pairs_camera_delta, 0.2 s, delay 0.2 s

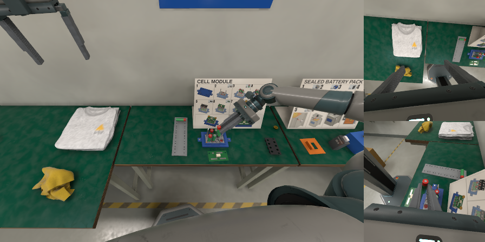R 197 41 704, -69 61 38, -17 -66 73, 17. L -379 -204 449, 0 61 79, 98 -17 13, 128. Base. Camera 1533, 0 -61 -79

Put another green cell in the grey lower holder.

R: position x=+18 y=+10 z=+17 rotation rx=+10.7 ry=+9.4 rz=+25.2 grip=-16 | L: position x=+0 y=+0 z=+0 | base forward=+0 left=+0 turn_left=+0.0
